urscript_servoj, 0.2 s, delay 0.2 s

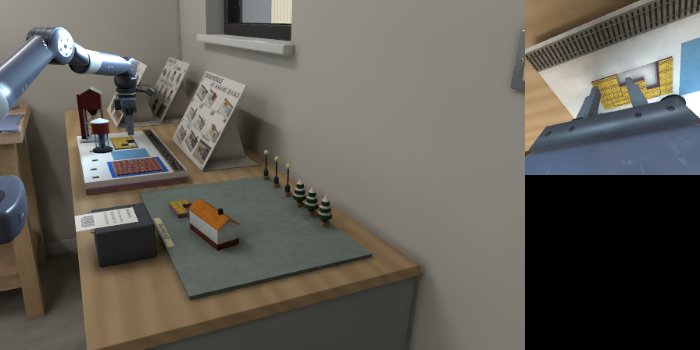R joints -48 70 30 0 81 -130, 497 491 74, 0 -1 -100, -3 -100 1, 48. Torso joints 512. Base. Camera 303 -1121 452, 39 86 -33, 91 -40 1
servoj([-0.8430, 1.2131, 0.5185, -0.0040, 1.4191, -2.2726])
rq_move(143)
set_torso([0.512])
set_base([0.000, 0.000, 0.0000])

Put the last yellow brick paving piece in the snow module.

servoj([-0.7275, 0.9575, 0.9387, -0.0027, 1.2531, -2.1692])
rq_move(164)
set_base([0.000, 0.000, 0.0001])
